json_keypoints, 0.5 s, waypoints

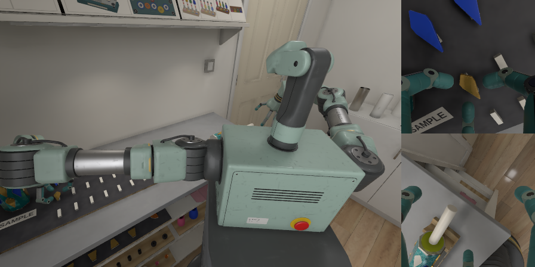R 724 -205 137, 29 24 -93, -72 -59 -37, 138, tips 0 -77 146, 67 39 147, -67 39 147. L 138 764 27, 0 -1 -100, 56 -83 1, 43, tips 0 29 132, 25 -15 133, -26 -15 133. Base. Camera -335 196 659, 84 0 -54, 3 -100 5
{"right": {"points": [689.7, -233.6, 248.3, 781.1, -158.4, 166.7, 667.9, -251.7, 107.4], "thumb": [0.0, -76.9, 146.4], "index": [66.7, 38.8, 146.8], "middle": [-66.9, 38.8, 146.8]}, "left": {"points": [137.8, 764.7, 146.7, 155.3, 737.7, 26.9, 119.8, 789.7, 26.6], "thumb": [0.0, 29.4, 132.4], "index": [25.4, -14.9, 132.7], "middle": [-25.7, -14.8, 132.6]}, "base": [0.0, 0.0, 0.000]}

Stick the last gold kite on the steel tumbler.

{"right": {"points": [689.9, -234.5, 247.9, 781.3, -159.1, 166.3, 667.9, -252.5, 106.9], "thumb": [0.0, -76.8, 146.5], "index": [67.2, 39.4, 146.0], "middle": [-67.1, 39.2, 146.0]}, "left": {"points": [136.6, 765.2, 143.2, 153.9, 739.4, 23.1, 118.2, 790.8, 23.3], "thumb": [0.0, 30.0, 132.4], "index": [25.5, -15.0, 132.6], "middle": [-25.7, -14.4, 132.4]}, "base": [0.2, 0.0, 0.000]}
